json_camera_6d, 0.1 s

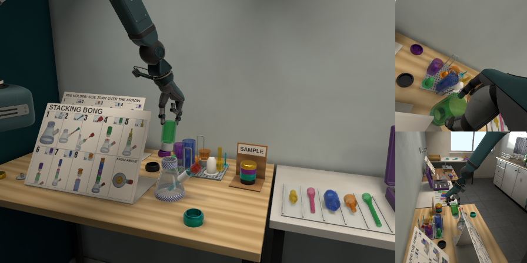R -91 -35 987, -11 99 11, 69 0 73, 29, tips 15 16 124, 15 75 125, 6 44 63. Base. Camera 466, 2 -96 -27
{"arm": {"position": [-0.091, -0.035, 0.987], "rotation": [-0.719, -0.162, 0.676, 0.685, -0.004, 0.728], "gripper": 0.029, "thumb": [0.015, 0.016, 0.124], "index": [0.015, 0.075, 0.125], "middle": [0.006, 0.044, 0.063]}, "base": [0.000, 0.000, 0.000]}

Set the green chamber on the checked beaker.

{"arm": {"position": [-0.092, -0.036, 0.933], "rotation": [-0.696, -0.136, 0.705, 0.717, -0.083, 0.692], "gripper": 0.013, "thumb": [0.016, 0.028, 0.122], "index": [0.017, 0.062, 0.123], "middle": [0.006, 0.044, 0.063]}, "base": [0.000, 0.000, 0.000]}
